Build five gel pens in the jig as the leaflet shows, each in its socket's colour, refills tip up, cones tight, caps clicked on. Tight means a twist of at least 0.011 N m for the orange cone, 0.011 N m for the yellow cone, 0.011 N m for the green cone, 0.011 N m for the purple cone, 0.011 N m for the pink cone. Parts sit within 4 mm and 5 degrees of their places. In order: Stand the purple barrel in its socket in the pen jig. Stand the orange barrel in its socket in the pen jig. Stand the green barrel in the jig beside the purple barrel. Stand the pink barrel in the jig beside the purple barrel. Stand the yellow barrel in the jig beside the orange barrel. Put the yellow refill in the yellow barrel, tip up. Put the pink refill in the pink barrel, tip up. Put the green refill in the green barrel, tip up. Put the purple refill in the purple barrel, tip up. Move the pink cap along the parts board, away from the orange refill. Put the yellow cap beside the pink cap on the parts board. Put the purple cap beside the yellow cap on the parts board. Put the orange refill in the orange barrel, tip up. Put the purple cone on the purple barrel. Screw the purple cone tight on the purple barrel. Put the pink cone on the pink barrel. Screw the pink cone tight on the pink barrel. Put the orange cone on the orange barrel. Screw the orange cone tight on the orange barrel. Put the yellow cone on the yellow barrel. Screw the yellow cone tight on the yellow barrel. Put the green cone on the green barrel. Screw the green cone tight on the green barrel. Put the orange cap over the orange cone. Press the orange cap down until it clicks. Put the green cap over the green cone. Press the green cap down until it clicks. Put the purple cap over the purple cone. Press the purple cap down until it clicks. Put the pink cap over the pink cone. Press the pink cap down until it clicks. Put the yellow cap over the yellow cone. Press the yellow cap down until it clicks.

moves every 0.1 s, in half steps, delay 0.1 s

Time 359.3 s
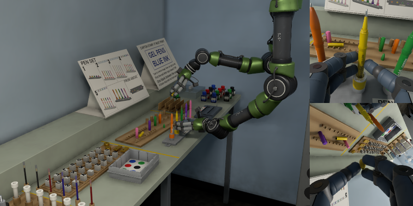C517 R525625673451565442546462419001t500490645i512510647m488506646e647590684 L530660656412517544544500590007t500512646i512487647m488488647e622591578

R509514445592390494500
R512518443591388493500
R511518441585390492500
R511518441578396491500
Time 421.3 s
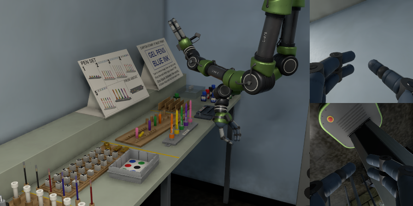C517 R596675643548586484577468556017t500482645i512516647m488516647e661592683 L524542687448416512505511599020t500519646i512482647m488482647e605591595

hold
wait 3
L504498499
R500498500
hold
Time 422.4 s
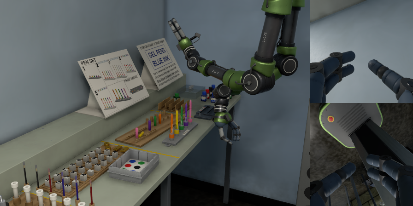C517 R595675643547587484577468556017t500482645i512516647m488516647e661592683 L524542687448416513506511599020t500519646i512482647m488482647e605591595

R501546499e499546499 L503544500e499546501
R501558499e496552498 L503558500e499552501
R501564499e496554498 L501564499e500554500
R501560499e497554500 L501560499e500554500
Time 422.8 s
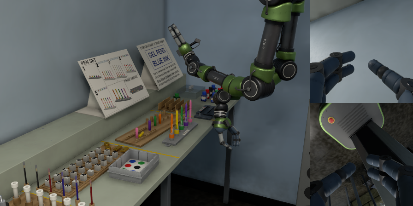C517 R595683642547586484577468556017t500482645i512516647m488516647e661598683 L524550687448416513505511599020t500519646i512482647m488482647e605597595

R503558500e497554500 L501556499e500554500
R501554499e499554499 L504552499e500554500
R501552501e500554500 L504552499e500554500
R500552500e500554500 L503552500e500554500
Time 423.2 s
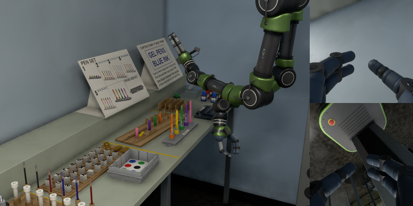C517 R595692642548586484577468556017t500482645i512516647m488516647e660607682 L524559687448416513505511599020t500519646i512482647m488482647e605606595

R500554500e500554500 L501554499e499554501
R501552499e500554500 L501552499e499554501
R501550499e500554500 L501550499e500554500
R501542499e504554502 L501542499e499554501
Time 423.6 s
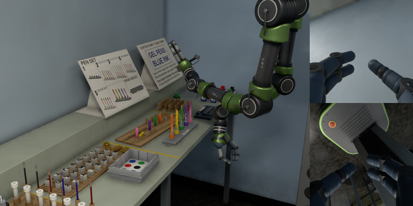C517 R595702642547587484577469556017t500482645i512516647m488516647e660616682 L524569687448416513505511599020t500519646i512482647m488482647e605615595

R503530500e504542502 L503528500e499542501
hold
hold
hold
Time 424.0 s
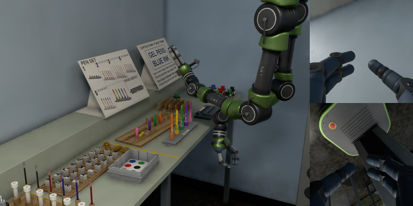C517 R595707642547587484577468556017t500482645i512516647m488516647e661624683 L524573687448416513505511599020t500519646i512482647m488482647e605623595

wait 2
L491518505495500488500
L480538513488500475500
L462564524479500459500
L449584530474498445500
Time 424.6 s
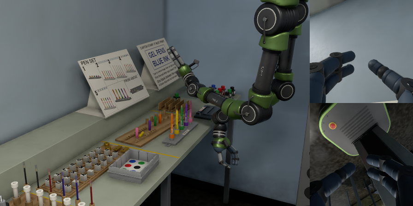C517 R595707642547586484577468556017t500482645i512516647m488516647e661624683 L522576688443419515506513599020t500519646i512482647m488482647e606623594

L436600534470492432500
L429610535469488425500
L425614536470484419500
L425616536470480414500
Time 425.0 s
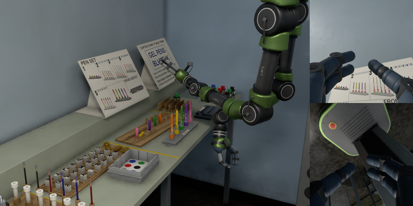C517 R595707642547587484577468556017t500482645i512516647m488516647e661624683 L511592694419446523510526596020t500519646i512482647m488482647e606623595

L425614539469476404500
L430614545466474392500
L444606554466478377500
L465600557465482364500
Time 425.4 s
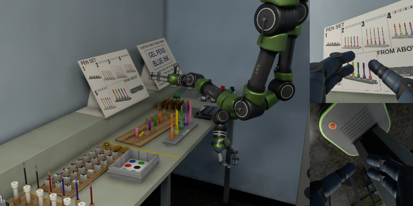C517 R595707642547587484577468556017t500482645i512516647m488516647e661624683 L497613700401499516515536592020t500519646i512482647m488482647e599620605

L498586545468492356500
L530578524471500353500
L558572490481506355500
L574574462489506361500
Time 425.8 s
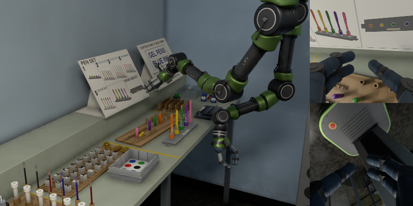C517 R595707643547587484577469556017t500482645i512516647m488516647e661624683 L495632709430572503537533587020t500519646i512482647m488482647e580606626

L569580451496504387500
L554588456501502421500
L534584472500500456500
L518568487501500480500
